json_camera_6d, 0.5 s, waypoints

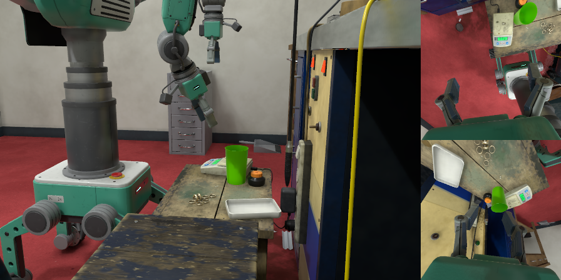R -8 -56 997, 38 79 49, -42 -32 85, 49. L 11 -260 1256, 0 97 23, -16 23 -96, 116. Camera 779, 0 -97 -23
{"right": {"position": [-0.008, -0.056, 0.997], "rotation": [-0.823, 0.527, -0.211, -0.422, -0.320, 0.848], "gripper": 0.049}, "left": {"position": [0.011, -0.260, 1.256], "rotation": [0.988, 0.033, -0.154, -0.157, 0.227, -0.961], "gripper": 0.116}}

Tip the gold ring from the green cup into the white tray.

{"right": {"position": [0.032, -0.026, 1.102], "rotation": [-0.576, 0.762, -0.297, -0.670, -0.231, 0.706], "gripper": 0.026}, "left": {"position": [-0.016, -0.290, 1.312], "rotation": [0.988, 0.037, -0.152, -0.157, 0.232, -0.960], "gripper": 0.116}}
